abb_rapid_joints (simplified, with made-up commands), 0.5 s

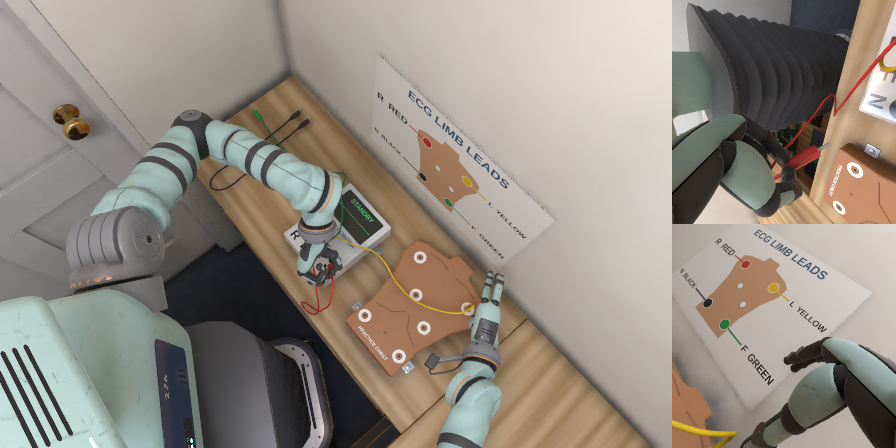R joints 67 23 -77 60 -143 -8 -141, 605 86 147, 36 53 -77, 43 64 64, 81, tips 13 -10 103, 18 89 104, 3 90 105. L joints 21 60 -20 129 127 -99 -92, 327 183 190, 47 -47 -75, 87 37 31, 0, tips 14 -30 90, 16 -44 92, 6 -37 53. Torso joints 315. Base. Camera 317 -25 1056, 5 34 -94, 97 -23 -3
T_ROB_R: MoveAbsJ [66.9,22.6,-77.2,60.1,-142.9,-8.0,-141.3], v10, fine, tool0;
T_ROB_R: g_MoveTo 80.6;
T_ROB_R: Set_thumb [12.6,-10.4,103.3];
T_ROB_R: Set_index [17.8,89.0,104.3];
T_ROB_R: Set_middle [3.4,89.7,105.3];
T_ROB_L: MoveAbsJ [20.8,60.1,-20.1,128.5,127.0,-98.8,-92.2], v10, fine, tool0;
T_ROB_L: g_MoveTo 0.0;
T_ROB_L: Set_thumb [14.2,-30.3,90.3];
T_ROB_L: Set_index [16.2,-43.5,91.6];
T_ROB_L: Set_middle [5.8,-37.4,53.1];
Set_torso [315.3];
Set_base [0.0,0.0,0.0];

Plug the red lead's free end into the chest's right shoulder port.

T_ROB_R: MoveAbsJ [66.8,22.6,-77.3,60.0,-142.9,-8.1,-141.3], v10, fine, tool0;
T_ROB_R: Set_thumb [12.6,-10.3,103.3];
T_ROB_R: Set_middle [3.4,89.6,105.3];
T_ROB_L: MoveAbsJ [24.3,48.1,-12.2,97.3,131.9,-95.5,-108.8], v300, fine, tool0;
T_ROB_L: Set_thumb [15.9,-39.8,86.0];
T_ROB_L: Set_index [17.6,-35.4,86.6];
T_ROB_L: Set_middle [5.8,-37.4,53.4];
Set_base [0.1,0.0,0.0];
